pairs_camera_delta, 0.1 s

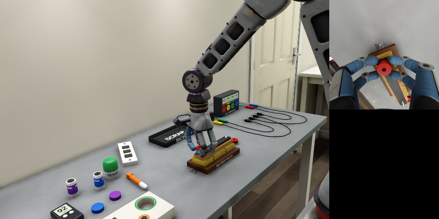R 123 144 907, 8 95 30, -38 -25 89, 21, tips 19 -19 130, 18 19 131, -18 19 131, -18 -19 131. Base. Camera 483, -7 -95 -30

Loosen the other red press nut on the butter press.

position x=+0 y=+0 z=+0 rotation rx=+2.5 ry=+27.0 rz=+8.9 grip=-1 thumb thumb_x=+0 thumb_y=-1 thumb_z=+0 index index_x=+0 index_y=+0 index_z=+0 middle middle_x=+0 middle_y=+1 middle_z=+0 ring ring_x=+0 ring_y=+0 ring_z=+0 | base forward=+0 left=+0 turn_left=+0.0
